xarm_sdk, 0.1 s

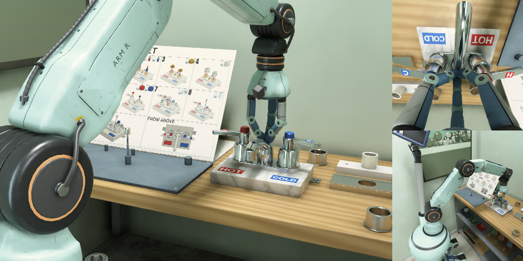R 556 -59 93, 1 0 -100, 34 94 0, 0, tips 0 -8 147, 5 3 146, -8 3 147. Base. Camera -411 -476 387, 82 51 -26, 53 -85 1
arm.set_servo_cartesian([555.6, -58.6, 92.6, -180.0, 0.5, 160.1])
arm.set_gripper_position(0)
arm.move_thumb(0.0, -7.8, 147.0)
arm.move_index(4.9, 3.2, 146.3)
arm.move_middle(-7.8, 3.3, 146.6)
base.move(0.0, 0.0, 0.0)

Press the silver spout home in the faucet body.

arm.set_servo_cartesian([554.4, -58.7, 71.6, -179.7, -0.4, 160.1])
arm.set_gripper_position(104)
arm.move_thumb(0.0, 17.2, 130.0)
arm.move_index(-25.1, -14.8, 120.3)
arm.move_middle(23.2, -13.7, 120.6)
base.move(-0.1, 0.0, 0.0)
